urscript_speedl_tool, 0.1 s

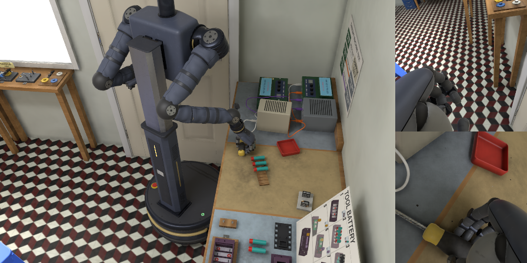R 128 1286 1248, -26 96 10, 95 27 -13, 28, tips 14 25 125, 21 68 126, 4 69 125, -13 67 122, -28 66 110. L -464 1227 1738, -8 91 41, 98 0 19, 11, tips 17 -28 106, 18 -66 108, 7 -43 74, -10 -40 66, -21 -39 60. Base. Camera 1311, -5 68 73, 100 7 0

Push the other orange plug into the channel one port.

speedl(in_tool([0.000, 0.000, 0.000, 0.00, 0.00, 0.00]), a=5) # right
rq_move(217) # right
set_thumb([-0.005, -0.055, 0.010]) # right
set_index([0.000, 0.025, 0.005]) # right
set_middle([-0.001, 0.019, 0.001]) # right
set_ring([-0.001, 0.018, 0.004]) # right
set_little([0.000, 0.000, 0.000]) # right
speedl(in_tool([0.000, 0.000, 0.000, 0.00, 0.00, 0.00]), a=5) # left
rq_move(224) # left
set_thumb([0.000, 0.000, 0.000]) # left
set_index([0.000, 0.000, 0.000]) # left
set_middle([0.000, 0.000, 0.000]) # left
set_ring([0.000, 0.000, 0.000]) # left
set_little([0.000, 0.000, 0.000]) # left
set_base([0.000, 0.000, 0.00])
